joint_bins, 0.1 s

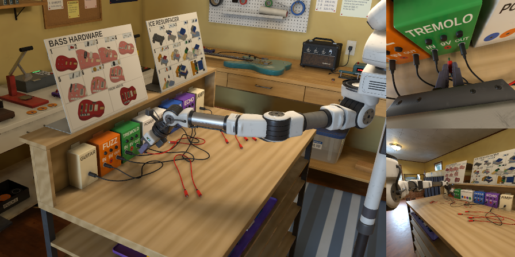R joints -60 89 92 54 83 50 9, 946 364 907, 62 -1 -78, -1 -100 1, 10. Torso joints 621. Base. Camera 113 1501 1600, 44 -81 -39, -87 -49 3

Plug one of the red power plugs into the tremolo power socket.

130 127 128 124 127 128 130 0 128 128 128 128
